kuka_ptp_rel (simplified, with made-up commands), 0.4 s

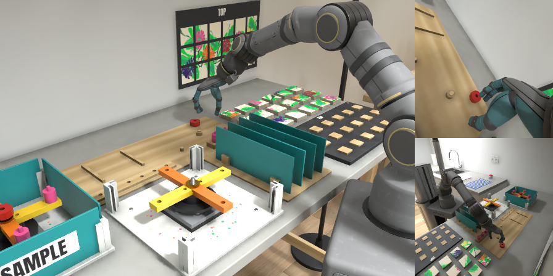R joints 32 44 1 71 31 37 -52, 593 -251 53, 0 0 -100, 100 0 0, 42, tips 12 12 105, 20 67 105, 6 66 105. Torso joints 525. Base. Camera 133 714 478, 39 -81 -43, -90 -43 0

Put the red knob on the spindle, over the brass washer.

PTP_REL {A1 -1.88, A2 4.40, A3 -1.15, A4 -7.53, A5 -1.41, A6 2.36, A7 3.55}
GRIP(42.0)
